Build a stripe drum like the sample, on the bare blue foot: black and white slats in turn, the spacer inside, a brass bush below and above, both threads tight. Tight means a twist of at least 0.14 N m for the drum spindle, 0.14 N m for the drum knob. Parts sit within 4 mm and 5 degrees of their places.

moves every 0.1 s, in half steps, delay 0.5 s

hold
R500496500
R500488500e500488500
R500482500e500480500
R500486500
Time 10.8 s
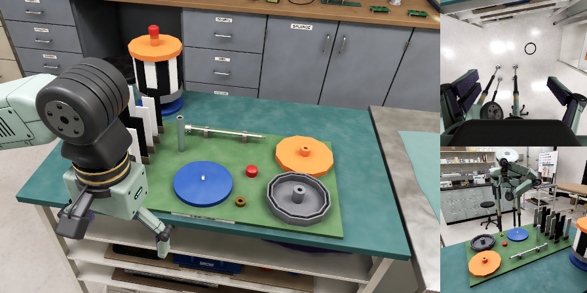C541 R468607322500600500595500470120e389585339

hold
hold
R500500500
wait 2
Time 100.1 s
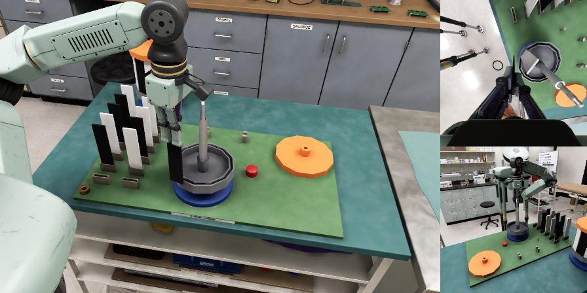C541 R482609387500600500545500589003e398580387

R501500502
R503500507
R506502515499500503500
R507502516499502503500
R506502515
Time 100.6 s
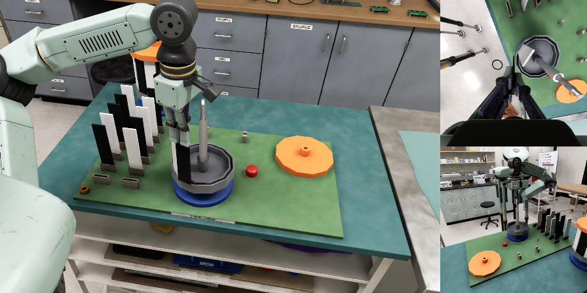C541 R485609387500600500547500588003e400582389

R504504509
R502508504
R500516500
R500522500
R500526500
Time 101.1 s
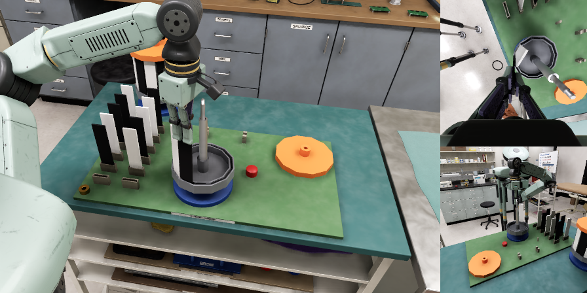C541 R486610391499600499548501588003e402582390

R500526500
R500518500
R500510500
hold
R500502500
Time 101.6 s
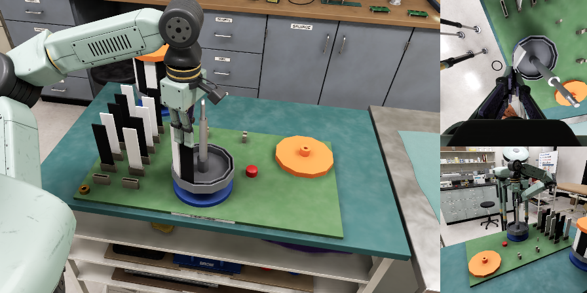C541 R486614391499600500548501588003e402584391

hold
hold
R500500500500500500512
hold
hold
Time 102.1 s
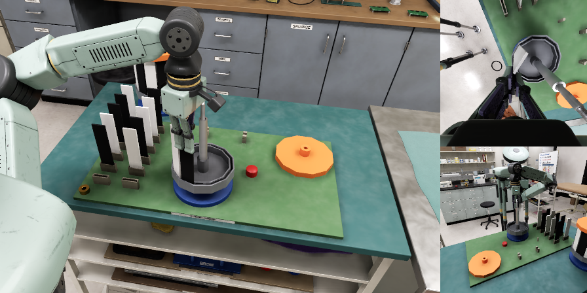C541 R486617391499600500548501588003e401585391

hold
hold
hold
hold
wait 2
R500488500
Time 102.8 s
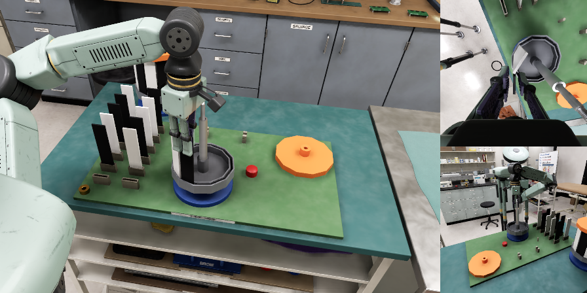C541 R486617391499600499548501588018e401585391

R498472501
R492452506500496500500
R483442512499492498500
R461452526499484498500
R437474541499476498503
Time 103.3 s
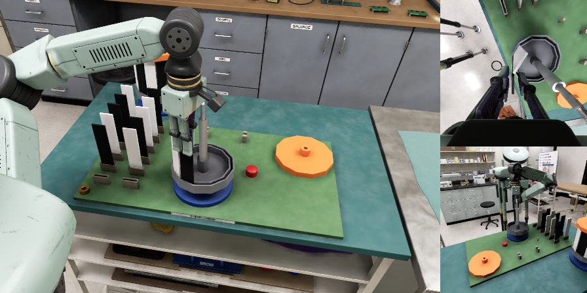C541 R486617391499600499547501588018e401585391

R420506551499474498500
R410530558499474498500
R408546558500478500500
R411554555501482502500
R422550546502486504500
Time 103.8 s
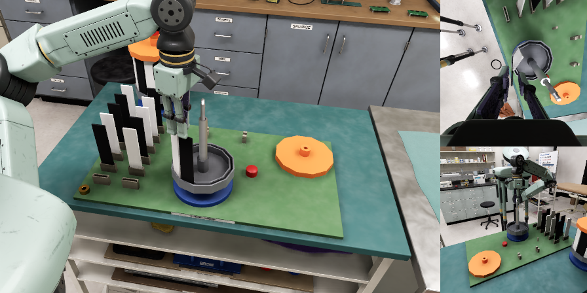C541 R480605395500600499540501592018e396582388

R436544539502488504500
R458530528502492504500
R474518516501496502500
hold
R496502502
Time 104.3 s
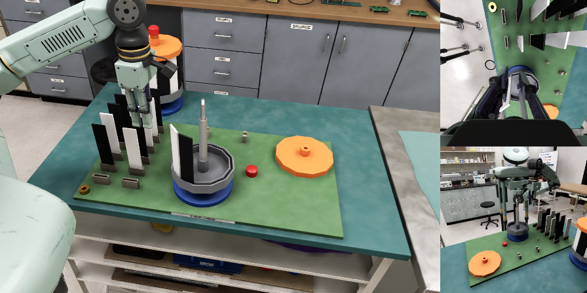C541 R457615409502600499521500598021e377592383

hold
hold
R500506500
R500514500
R500526500e492506497
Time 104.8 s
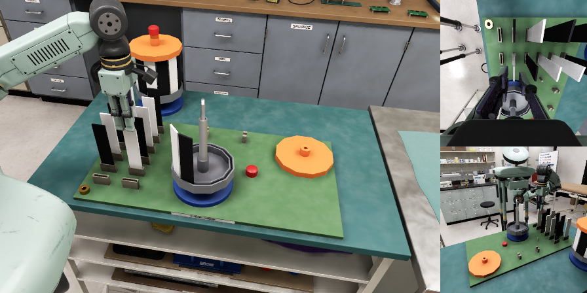C541 R449621414500600500516500599021e372596382

R503536501e491494489
R503538501e488486483
R500534500e490492487
R500524500e494502496
R500516500e498506501
Re498504501
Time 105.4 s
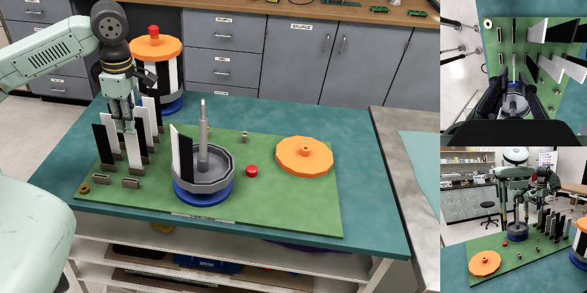C541 R449625414500600500516500599021e371596381

R500502500
hold
R500500500501500502479
hold
hold
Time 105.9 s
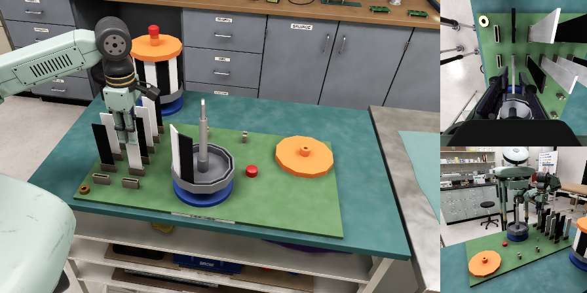C541 R449632415500600500516500599021e370596380

hold
hold
hold
hold
hold
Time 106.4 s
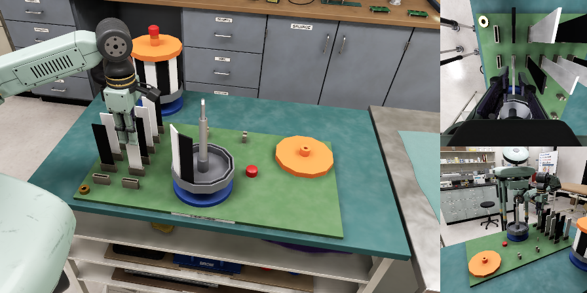C541 R449632415499600500516500599012e370596380

R500488500
R500472500
R500446500
R501426502
R507416501
R518422501
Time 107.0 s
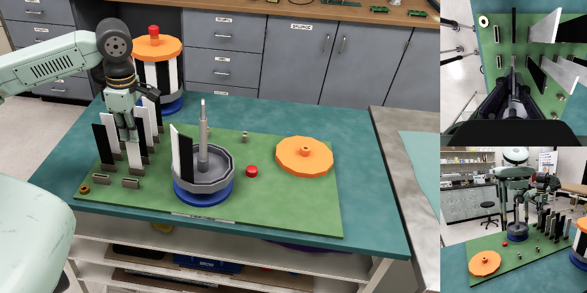C541 R449632415499600500516500599003e370595380

R539438500
R564456500
R586480497500498500500
R600494489500496500500
R603500472502492499500e574490529
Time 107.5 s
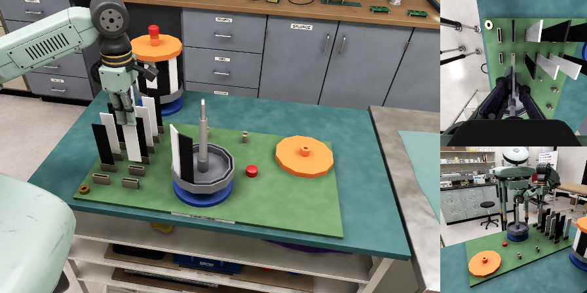C541 R450615415500600500516500599003e376587379

R596502455502490499500e568500529
R588502437501486497500e563506529
R577502427499484498500e556504523
R566502427500484500500e549494511
R553502437500488500500e545496508
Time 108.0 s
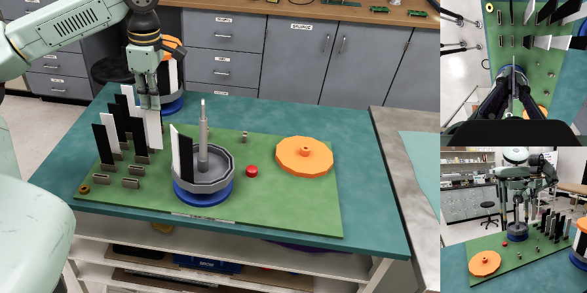C541 R470607413498600500514501599003e394580385

R536500458500492500500e533506511
R522500475497494499500e523512512
R510500489e512508508
hold
hold
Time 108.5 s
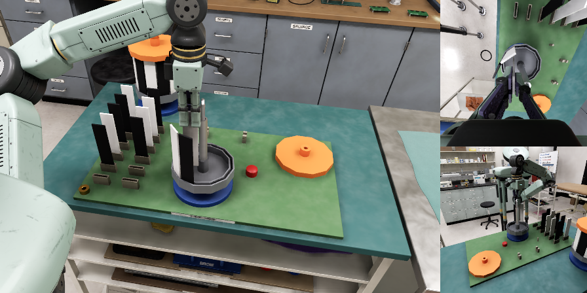C541 R491607396498600501501499600003e409579390

hold
R500502496
R500502491
R499502487
R499502487
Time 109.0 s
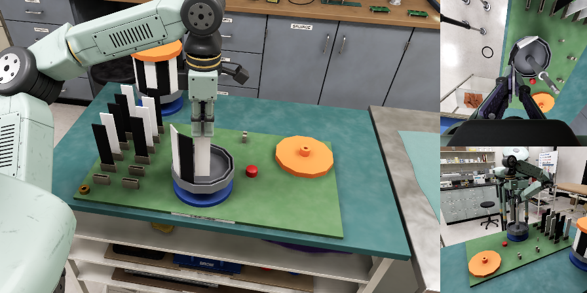C541 R495607391499600500497500600003e412581392

R500504491500502500500
R501506497
R500514500
R498520501
R500526500
R500528500
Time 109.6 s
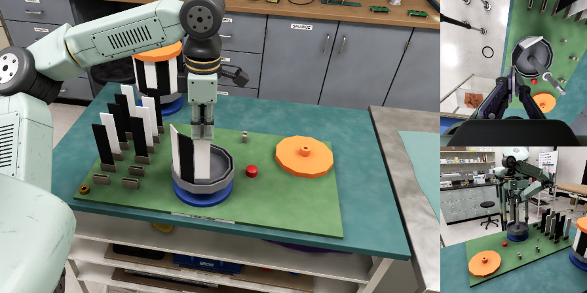C541 R495608389499600500497500600003e412581392

R500526500
R500522500
R500516500
R500510500
R500504500
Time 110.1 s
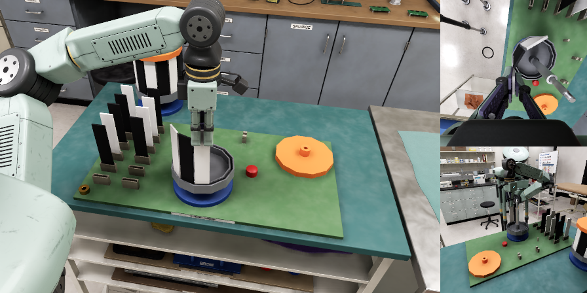C541 R495613389499600500498500600003e411583393

hold
hold
hold
R500502500500500500512
hold
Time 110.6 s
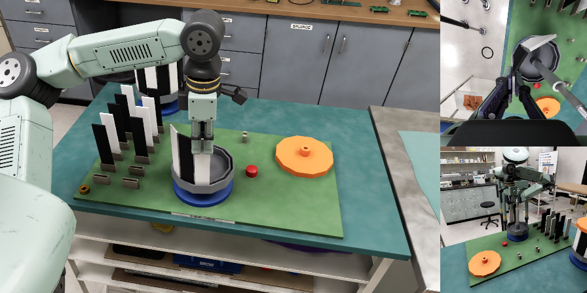C541 R495617389499600500498500600003e410585394

hold
hold
hold
hold
hold
hold
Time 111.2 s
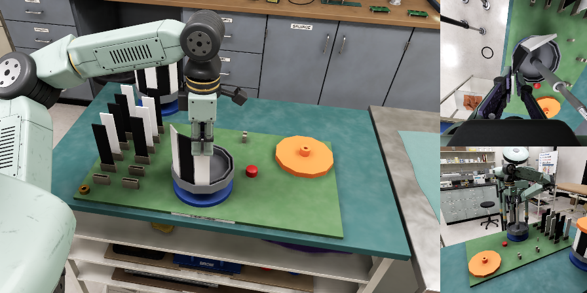C541 R495618389499600500498500600017e410585394

hold
R500486500
R498472501
R493452503501500497500
R483442510501500493500
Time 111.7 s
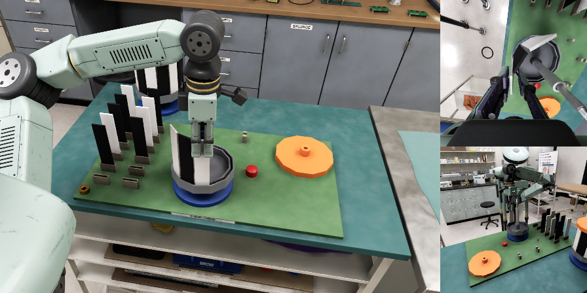C541 R495617389499600500498500600018e410585394

R457450521501500488500
R431468533500500485503
R407492541500502485500
R396510546499506487500
R390524549498508496500e401540474
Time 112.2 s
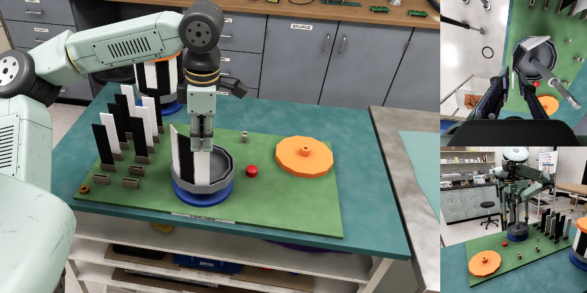C541 R494610389501600500498500600018e409582392

R390532549500510504500e410520459
R393536545500510511500e418504449
R395536544500510511500e427498445
R395536544500510511500e437502447
R395536544500510511500e444504448
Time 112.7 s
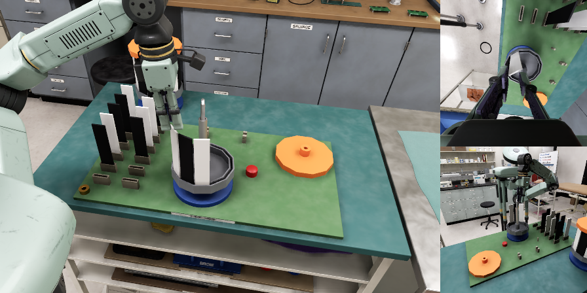C541 R473606399513599500501500600021e385592388

R408532539502510510500e456500454
R425524533501508508500e468502466
R449516523501506506500
R467512515
R485506506
